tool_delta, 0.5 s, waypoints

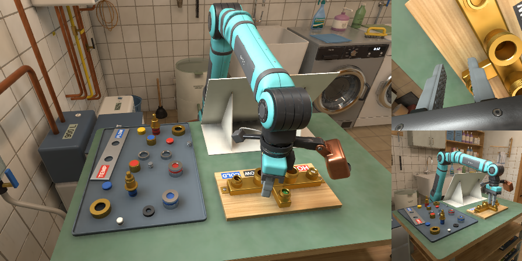R 175 470 419, 0 100 0, 21 0 98, 30. Base. Camera 1392, 0 58 82, 100 0 0

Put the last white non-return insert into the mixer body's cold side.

R667443519500500572500 B500500500
